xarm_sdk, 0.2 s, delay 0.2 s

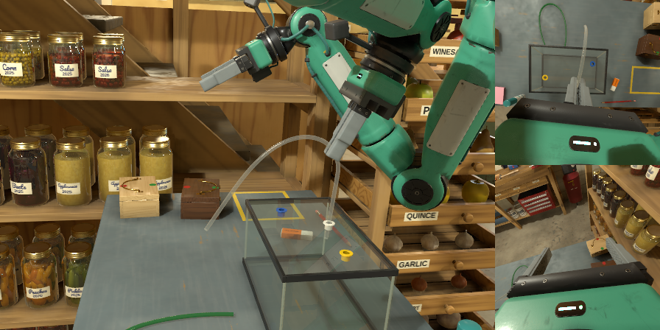R 564 -365 293, 85 14 -51, 13 -99 -5, 110. L 345 -134 234, 42 6 -90, 12 -99 -1, 5. Camera 438 537 414, 5 -95 -30, -100 -6 5
right.set_servo_cartesian([563.7, -365.0, 292.6, -174.8, -59.5, 3.0])
right.set_gripper_position(850)
left.set_servo_cartesian([344.8, -134.4, 234.4, -179.5, -25.4, 6.9])
left.set_gripper_position(36)

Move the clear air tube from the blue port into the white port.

right.set_servo_cartesian([563.8, -365.1, 292.5, -174.8, -59.5, 3.0])
left.set_servo_cartesian([349.7, -133.7, 200.3, -179.6, -21.8, 7.3])
left.set_gripper_position(0)
